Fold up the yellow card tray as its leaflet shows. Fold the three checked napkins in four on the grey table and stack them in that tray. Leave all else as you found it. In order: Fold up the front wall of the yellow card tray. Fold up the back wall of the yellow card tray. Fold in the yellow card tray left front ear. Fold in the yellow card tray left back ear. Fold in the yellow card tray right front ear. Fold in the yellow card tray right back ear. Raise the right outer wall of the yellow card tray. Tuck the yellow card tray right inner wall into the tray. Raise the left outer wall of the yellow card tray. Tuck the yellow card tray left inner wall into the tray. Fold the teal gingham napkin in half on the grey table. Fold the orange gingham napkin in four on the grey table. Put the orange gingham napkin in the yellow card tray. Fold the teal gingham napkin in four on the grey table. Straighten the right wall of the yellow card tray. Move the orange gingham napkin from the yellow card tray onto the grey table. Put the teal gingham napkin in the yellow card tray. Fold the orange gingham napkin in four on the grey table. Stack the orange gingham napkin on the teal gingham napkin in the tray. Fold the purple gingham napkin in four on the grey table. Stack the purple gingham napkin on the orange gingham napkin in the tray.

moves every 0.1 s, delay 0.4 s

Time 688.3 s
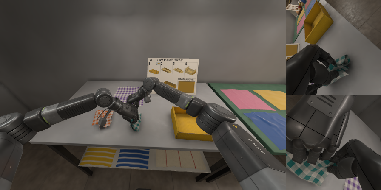C538 R480613353500600500400500507000t515537626i522552626m501551626r487547621l472549609e561573302 L478614332501598521400499508001t513461624i520444625m505446626r487450622l472450610e386571289 E502534

R507487497 L508486496
R506490498 L505489497
R503493498t505543477 L503494498
hold
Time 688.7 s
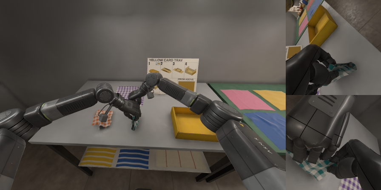C538 R483606351500600500400500507000t515537626i522552626m501551626r487547621l472549609e564570302 L481607331501598521400499508001t513461624i520444625m505446626r487450622l472450610e388568291 E502534

hold
hold
hold
R507496499e505495500 L506496498
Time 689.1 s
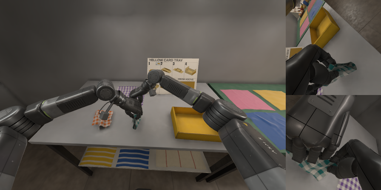C538 R485603351500600500400500507000t515537626i522552626m501551626r487547621l472549609e566568302 L483604330501598521400499508001t513461624i520444625m505446626r487450622l472450610e389566293 E502534

R513492498 L513492497e508494507
R521487497500501499500 L521487496500500499500e514491511
R526485495 L526484495
R531482495500501498500 L530482494500500498500
R533481494 L532480494
R533480494 L533480494
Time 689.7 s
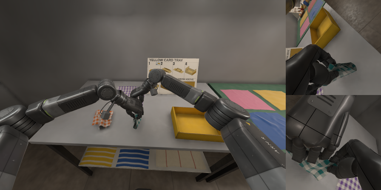C538 R487602351500600500400500507000t515537626i522552626m501551626r487547621l472549609e569566302 L485602330501598521400500508001t513461624i520444625m505446626r487450622l472450610e391565294 E502534

R533480495499500499500 L533480494500501499500
R533480495499500498500 L533481494500501498500
R532480495500500498500 L532481495
R534483495500500498500 L533483494500500498500
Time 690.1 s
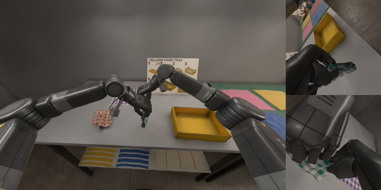C538 R498596349502600500400502508000t515537626i522552626m501551626r487547621l472549609e577564300 L496596328503598520400502508001t513461624i520444625m505446626r487450622l472450610e399562299 E502534

R535486495500500498500e521491489 L534486494500500498500e530490510
R536490495499500498500 L536490494500500497500e529492508
R536493495500500497500 L536494494500500497500e529495507
R537496495500500497500 L536497494500500497500e530499506
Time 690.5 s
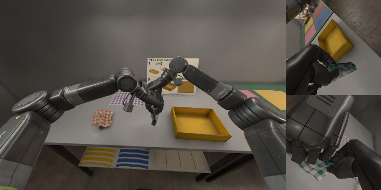C538 R511588347504600500400504508000t515537626i522552626m501551626r487547621l472549609e585561296 L509588326505598520400503509001t513461624i520444625m505446626r487450622l472450610e409558304 E502534

R537498495500500497500 L536499495500500497500e531500505
R537498496499500497500 L537499495500500497500
R537499495499500496500 L536500495500500497500
R536499496 L536499495500500496500
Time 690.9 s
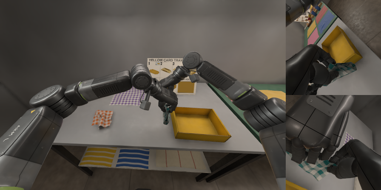C538 R525584345507600499401507508000t515537626i522552626m501551626r487547621l472549609e594558292 L523585324508598520401506509001t513461624i520444625m505446626r487450622l472450610e421555308 E502534

R536499496500500497500 L535500494
R536499495500500497500 L536500494500500497500
R536499495500500496500 L537500494500500497500e532498498
R536502496 L536502495500500496500e529491497
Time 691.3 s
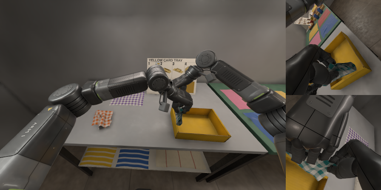C538 R538584344510599499401510508000t515537626i522552626m501551626r487547621l472549609e601558286 L537584323511598519401509509001t513461624i520444625m505446626r487450622l472450610e434555309 E502534

R535505497500500497500 L535505495500500496500e529485496
R533511497500500497500e511500487 L532512496500500496500e526489495
R530518497499500496500 L529519496500500497500e525501494
R526524498 L525524497500500497500
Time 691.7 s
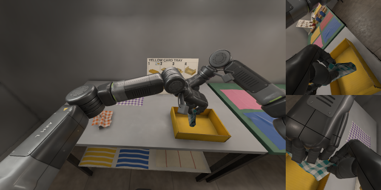C538 R555584342514599499401515509000t515537626i522552626m501551626r487547621l472549609e607558281 L553584321515597519401514509001t513461624i520444625m505446626r487450622l472450610e446555309 E502534

R521528498500500497500 L521529497500500497500
R513530499 L512531498
R505529499 L505530498
R500525499 L499526498
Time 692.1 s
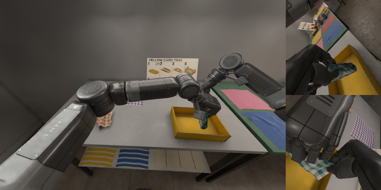C538 R569588341518598498402518509000t515537626i522552626m501551626r487547621l472549609e611558276 L567589320519596519402518509001t513461624i520444625m505446626r487450622l472450610e456552307 E502534

R498517499 L497520499
R498509500 L497511499
hold
hold
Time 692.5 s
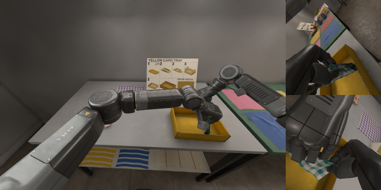C538 R575599340521598498403521509000t515537626i522552626m501551626r487547621l472549609e613563272 L573599319521596518402520509001t513461624i520444625m505446626r487450622l472450610e462559306 E502534

R499498499
hold
hold
hold
